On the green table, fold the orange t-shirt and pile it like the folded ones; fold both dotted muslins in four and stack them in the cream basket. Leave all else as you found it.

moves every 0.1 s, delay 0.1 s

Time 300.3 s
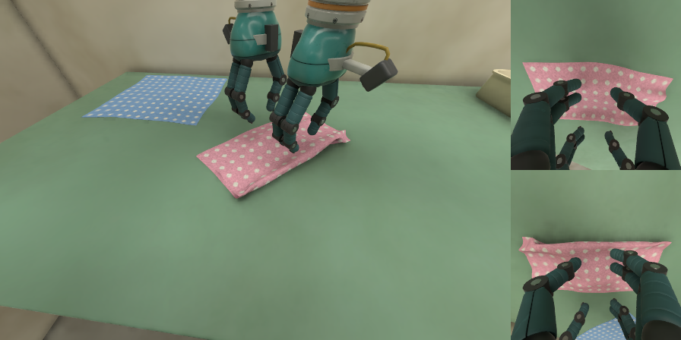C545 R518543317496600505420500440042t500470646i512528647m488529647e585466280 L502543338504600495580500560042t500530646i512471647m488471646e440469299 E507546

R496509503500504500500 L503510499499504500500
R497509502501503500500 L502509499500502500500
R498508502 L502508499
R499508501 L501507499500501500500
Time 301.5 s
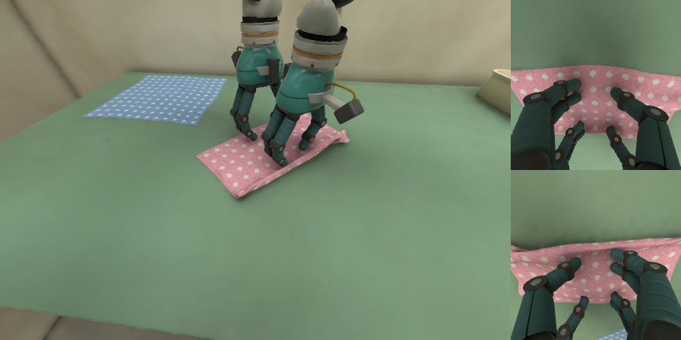C545 R517552318496600506417500444041t500470646i512528647m488529647e582472280 L503552337504600494583500556042t500530646i512471647m488471646e443474298 E507546

R500503500 L501503500
R500503500 L500502500
L500502500
R500502500i500501500
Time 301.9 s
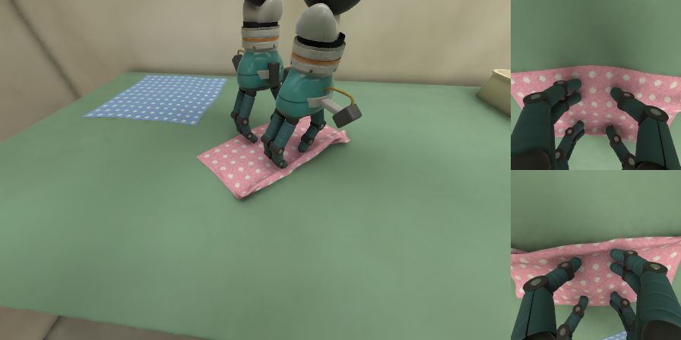C545 R517553318496600506417500444041t500470646i512528647m488529647e582472280 L504554337504600494583500556042t500530646i512471647m488471646e444475298 E507546

L500502500
R500502500i500501500
hold
Ri500502500
Rt500505500i500497500m500495499 Lt500495499i500503500m500504500
R500502500i500496501m500494500 L500502500i500504500m500505500
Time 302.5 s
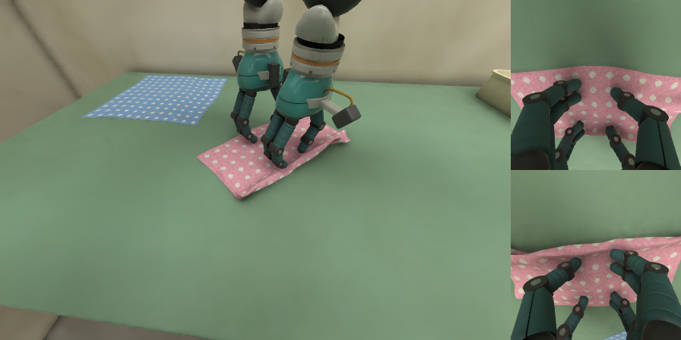C545 R517554318496600506417500444041t500470646i512528646m488529647e582473280 L504554337503600494583501556042t500530646i512472646m488471646e444475298 E507546

R500503500t500505500 L500503500t500495500
Rt500505500i500496501m500495500 Lt500496500i500504500m500505500
Rt500505500i500495500m500494500 Lt500496500m500505500
Rt500505500i500495500m500494500 Lt500495500i500503501m500505500
